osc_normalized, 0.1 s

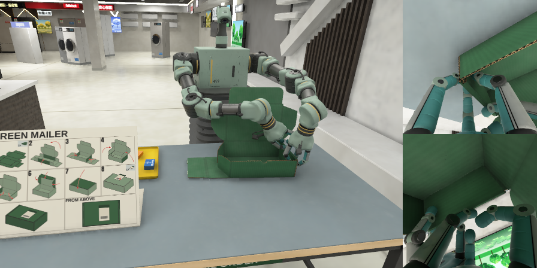R 549 166 85, -4 66 -75, -45 66 60, 14, tips 0 8 143, 16 9 108, -16 10 108. L 618 157 52, -22 -4 -98, -10 -99 7, 7, tips 0 9 147, 3 -11 143, -8 -11 142. Base. Camera 1437 -387 553, -90 18 -39, 19 98 2

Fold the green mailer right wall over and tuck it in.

[0.000, -0.010, 0.066, 0.000, 0.000, 0.000, 0.53, 0.000, -0.006, -0.001, 0.000, 0.000, 0.000, 0.000, 0.000, 0.000, -0.001, -0.005, 0.007, 0.000, 0.000, 0.000, 1.00, 0.000, 0.050, 0.032, 0.043, -0.037, 0.040, -0.029, -0.033, 0.022, 0.000, 0.000, 0.000]
